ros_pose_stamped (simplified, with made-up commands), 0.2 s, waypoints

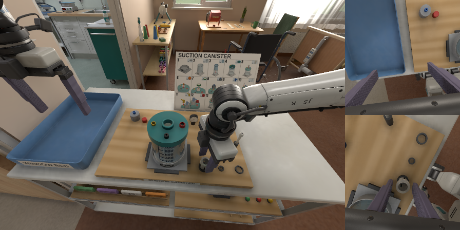R 363 -102 74, 0 0 -100, -97 -23 0, 50. L 425 342 244, 0 0 -100, -3 -100 0, 128. Base. Head 3 45. Camera 151 4 505, 71 3 -71, 5 -100 0
right_pose: {position: {x: 0.3635, y: -0.1017, z: 0.0745}, orientation: {x: 0.785, y: -0.619, z: -0.002, w: 0.000}}
right_gripper: {position: 0.0501}
left_pose: {position: {x: 0.4245, y: 0.3415, z: 0.2438}, orientation: {x: -1.000, y: 0.014, z: 0.001, w: 0.001}}
left_gripper: {position: 0.1280}
base: {forward: 0.0000, left: 0.0000, turn_left: 0.000}
head: {pan: 0.046, tilt: 0.785}

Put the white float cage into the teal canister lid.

right_pose: {position: {x: 0.3633, y: -0.1016, z: 0.0746}, orientation: {x: 0.785, y: -0.619, z: -0.002, w: 0.000}}
right_gripper: {position: 0.0311}
head: {pan: 0.044, tilt: 0.783}
